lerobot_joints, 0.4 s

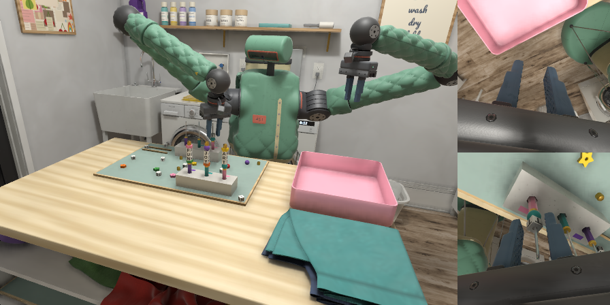R joints -21 134 35 139 129 -73 32, 451 -239 978, -15 -9 -98, 49 -87 0, 28. L joints 133 58 -97 124 -55 102 12, 519 245 1151, 0 0 -100, -83 -56 0, 27. Torso joints 479. Camera 1542 -135 1322, -93 -3 -36, -5 100 3
{"right_j1.pos": -20.9, "right_j2.pos": 134.1, "right_j3.pos": 34.9, "right_j4.pos": 139.1, "right_j5.pos": 128.6, "right_j6.pos": -72.7, "right_j7.pos": 31.7, "right_grip.pos": 25, "left_j1.pos": 132.8, "left_j2.pos": 58.4, "left_j3.pos": -96.5, "left_j4.pos": 124.3, "left_j5.pos": -54.6, "left_j6.pos": 101.7, "left_j7.pos": 12.5, "left_grip.pos": 25, "t1.pos": 478.6}

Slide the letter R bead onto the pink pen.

{"right_j1.pos": -15.6, "right_j2.pos": 131.3, "right_j3.pos": 37.7, "right_j4.pos": 136.0, "right_j5.pos": 133.2, "right_j6.pos": -80.1, "right_j7.pos": 27.7, "right_grip.pos": 25, "left_j1.pos": 132.8, "left_j2.pos": 58.4, "left_j3.pos": -96.5, "left_j4.pos": 124.3, "left_j5.pos": -54.6, "left_j6.pos": 101.7, "left_j7.pos": 12.5, "left_grip.pos": 25, "t1.pos": 478.9}
